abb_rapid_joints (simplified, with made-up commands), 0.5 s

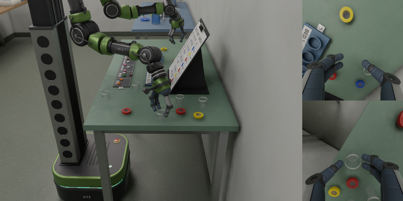R joints 29 5 84 -18 -52 -151, 487 -474 47, 0 0 -100, -62 78 0, 44, tips 0 -31 146, 12 30 147, -12 30 147. L joints 10 10 86 -16 -59 -155, 582 331 96, 0 0 -100, 86 51 0, 44, tips 0 31 145, 12 -30 147, -12 -30 147. Torso joints 795. Base. Camera 500 -1462 655, -5 87 -49, 100 4 -2
T_ROB_R: MoveAbsJ [28.7,4.8,83.9,-18.3,-52.2,-150.8], v10, fine, tool0;
T_ROB_R: g_MoveTo 43.5;
T_ROB_R: Set_thumb [0.0,-30.9,145.8];
T_ROB_R: Set_index [11.5,29.7,146.6];
T_ROB_R: Set_middle [-11.5,29.7,146.6];
T_ROB_L: MoveAbsJ [9.7,9.8,85.9,-15.6,-58.6,-155.2], v10, fine, tool0;
T_ROB_L: g_MoveTo 43.7;
T_ROB_L: Set_thumb [0.0,30.8,145.1];
T_ROB_L: Set_index [11.5,-29.9,146.8];
T_ROB_L: Set_middle [-11.5,-30.1,146.7];
Set_torso [795.2];
Set_base [0.0,0.0,0.0];

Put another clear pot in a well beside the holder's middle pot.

T_ROB_R: MoveAbsJ [28.6,5.0,82.2,-18.8,-50.6,-150.0], v20, fine, tool0;
T_ROB_R: g_MoveTo 44.3;
T_ROB_R: Set_thumb [0.0,-31.1,145.8];
T_ROB_R: Set_index [11.5,30.3,146.7];
T_ROB_R: Set_middle [-11.5,30.3,146.7];
T_ROB_L: g_MoveTo 44.1;
T_ROB_L: Set_thumb [0.0,31.7,145.1];
T_ROB_L: Set_index [11.5,-30.1,146.7];
T_ROB_L: Set_middle [-11.5,-30.2,146.6];
Set_base [0.0,0.1,0.0];
